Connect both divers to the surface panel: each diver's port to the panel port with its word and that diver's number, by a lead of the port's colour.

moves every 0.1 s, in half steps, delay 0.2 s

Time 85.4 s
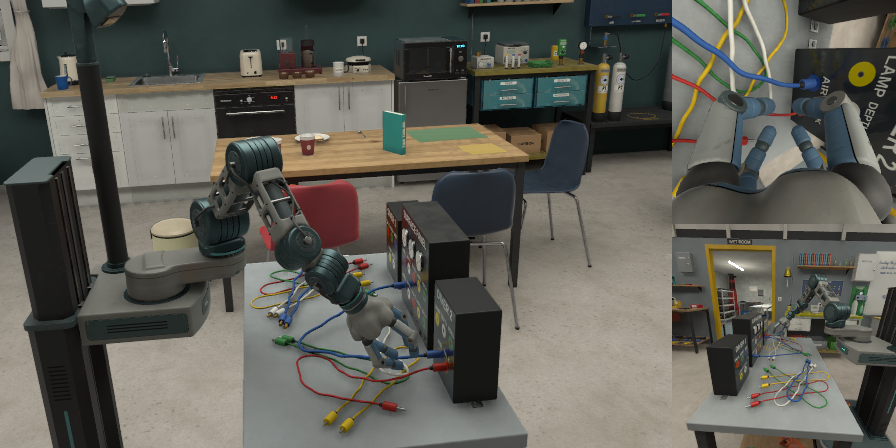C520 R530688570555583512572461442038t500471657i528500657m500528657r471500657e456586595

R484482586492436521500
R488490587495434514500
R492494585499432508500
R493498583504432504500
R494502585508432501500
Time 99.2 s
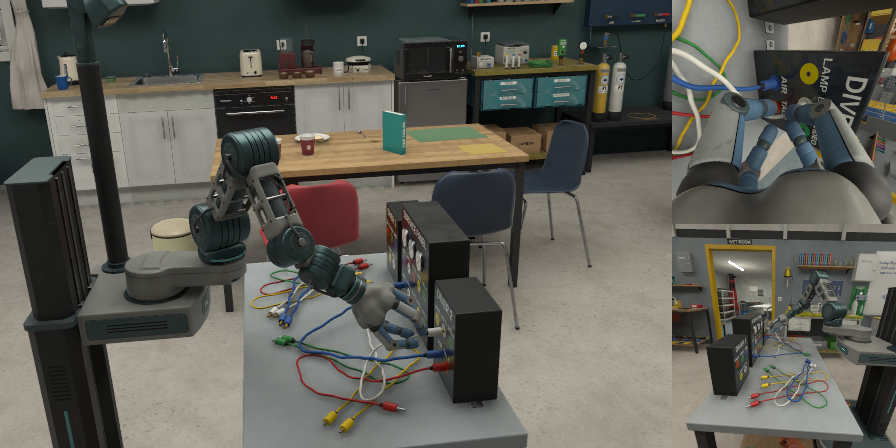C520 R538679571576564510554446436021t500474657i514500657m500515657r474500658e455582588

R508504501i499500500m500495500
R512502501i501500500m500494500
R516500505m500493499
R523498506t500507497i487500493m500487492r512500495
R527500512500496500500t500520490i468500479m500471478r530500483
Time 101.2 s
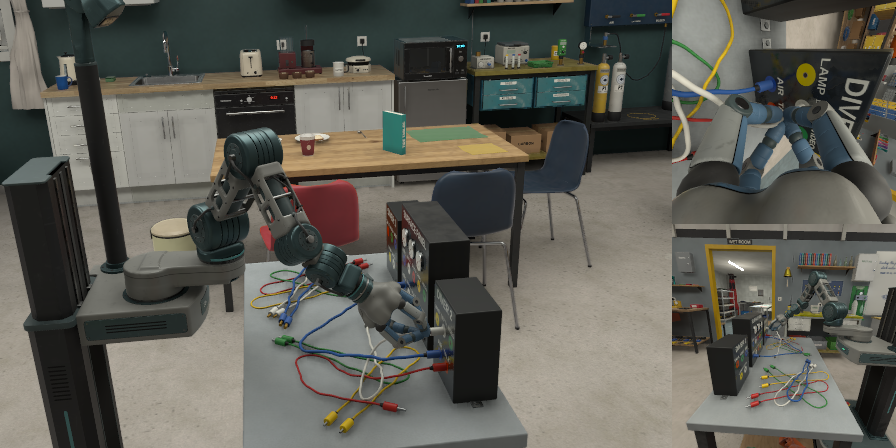C520 R542679571575565508554446435004t500484652i511500657m500507657r491500650e457583590

R519502512
R509500507502498498500
R505500506
R505502506
R515502511
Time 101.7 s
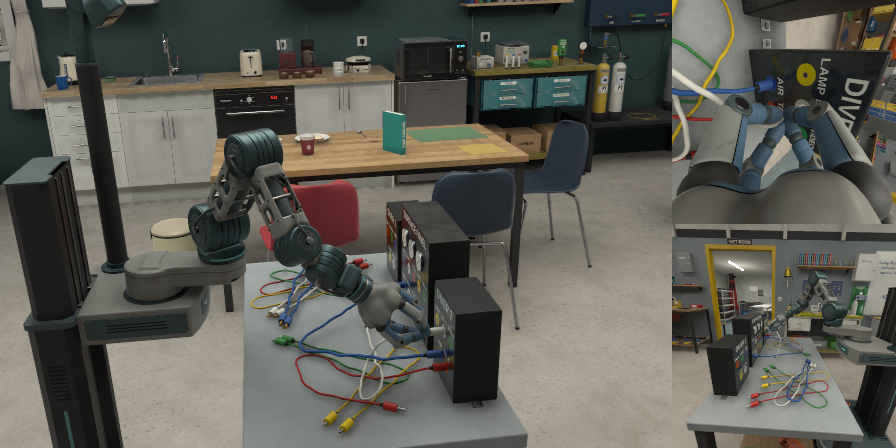C520 R541679571576564509554446436004t500484652i511500657m500507657r491500650e457583589

R525500514
R530496517
R536494519500494498500
R535498515500480498500
R535502509500468496500
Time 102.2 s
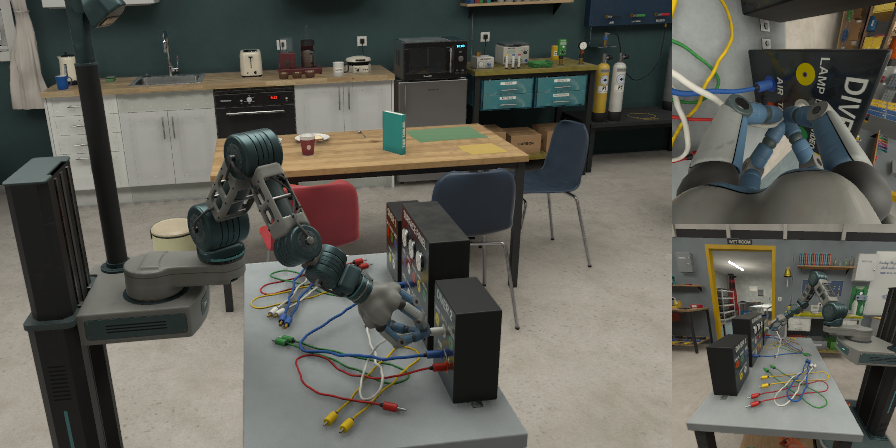C520 R542678571575565509554447435004t500484652i511500657m500507657r491500650e457583589

R529506509500474496500
R523508514
R526512522500512498500
R530512525500532498500
R533506529500540498500
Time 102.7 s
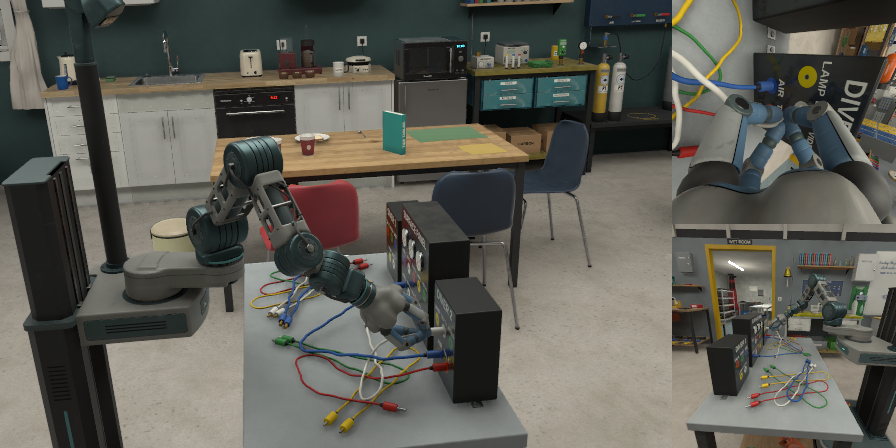C520 R542679570573565520563446444004t500484652i511500657m500507657r491500650e458585583

R535502527500538500500
R530498521500524500500
R527496516500504498500
R531498511500482498500
R535500511502468498500
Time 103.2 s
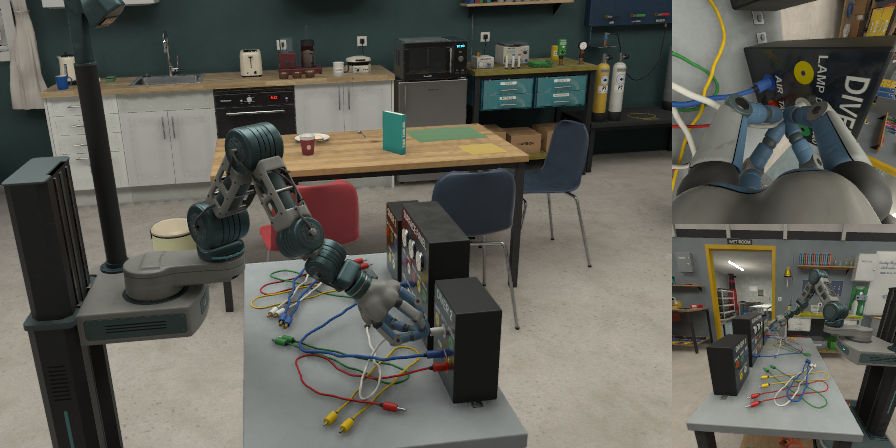C520 R541679572576565497544446428004t500484652i511500657m500507657r491500650e457581596

R533502511502472498500
R531504513
hold
hold
hold
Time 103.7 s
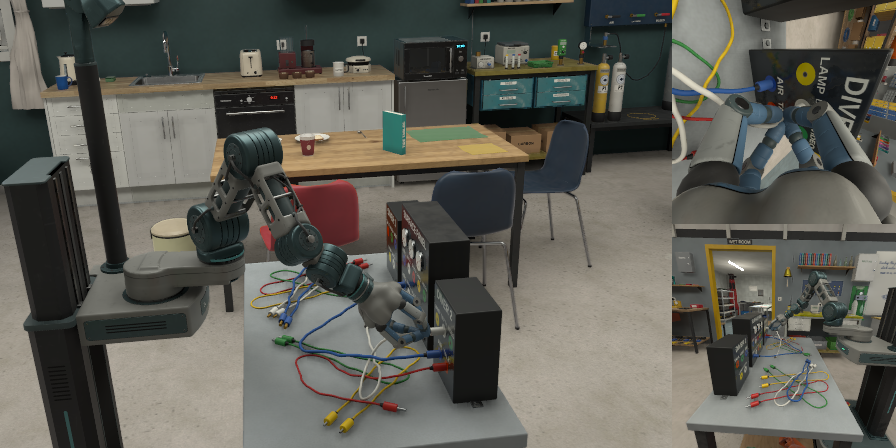C520 R542679571575565509554447435004t500484652i511500657m500507657r491500650e457583589

R515502509t500518489i457500464m500461464r525500481
R502500502t500508496i476500481m500479482r511500493
R502500500500498498500t500494503i503500496m500508497r491500504
Rt500488505i516500500m500520501r481500508
R502500502t500487506i518500502m500522502r479500509
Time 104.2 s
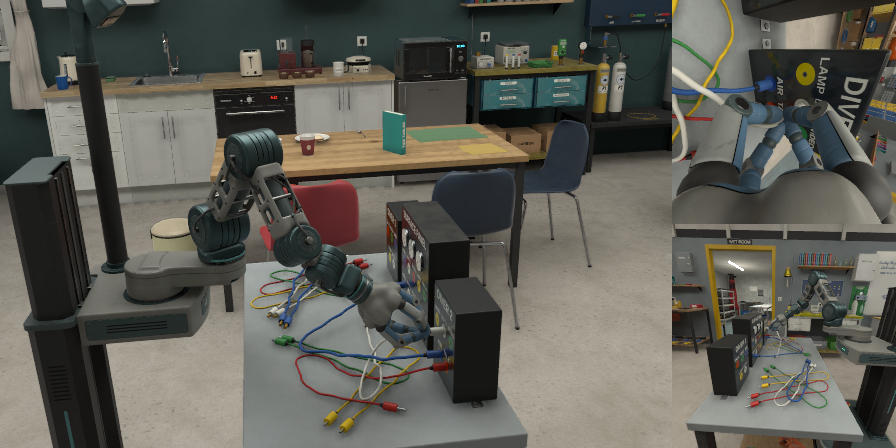C520 R541678571576565510554446436004t500484652i512500657m500508657r491500650e456582589

R494498499t500491504i516500503m500516503r483500507
R481488494t500497501i506500501m500507501r494500502
R477480494m500501500
R477472492t500501499r502500499
R479468488
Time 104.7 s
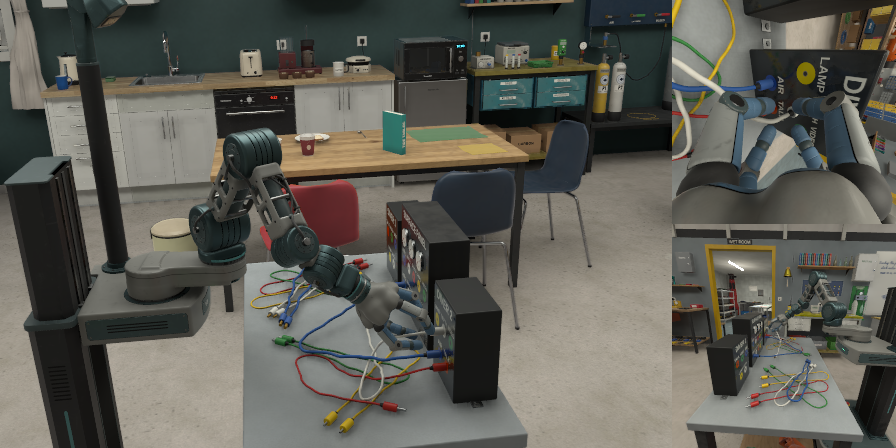C520 R540678571576564510554446436039t500471658i529500657m500528658r470500659e455582588

R486470479t500501500
R494478472
R499488470
R502496476
R503498486
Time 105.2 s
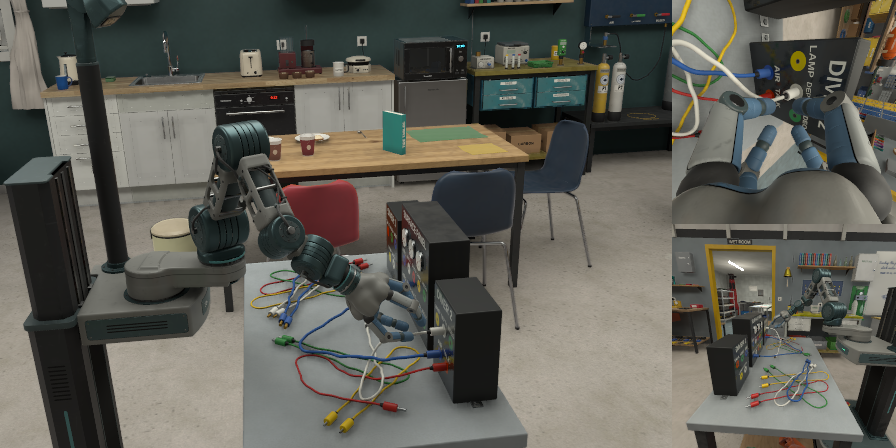C520 R535670566576564510554446436037t500472658i528500657m500528657r472500658e450578589

R501500494
hold
hold
hold
R487490509499500514500
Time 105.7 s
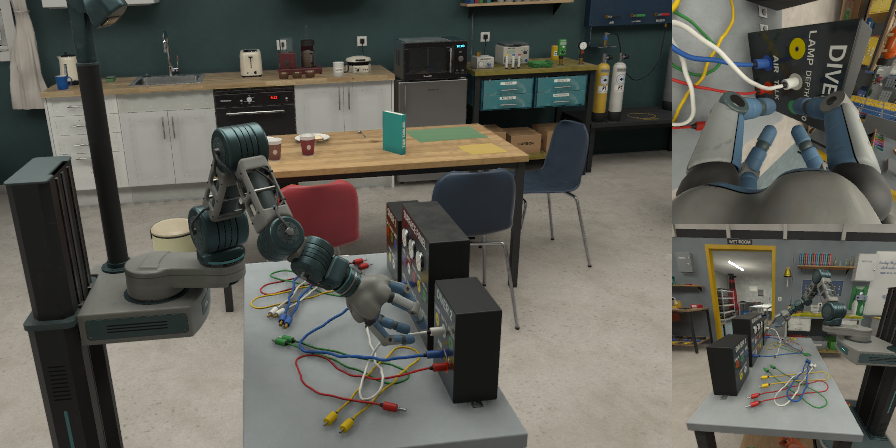C520 R536670562576564510554446436037t500472658i528500657m500528657r472500658e450579587

R472480521499496530500
R464478551495484539500
R465488577492470541500
R472500593489456535500
R481508600488448525500
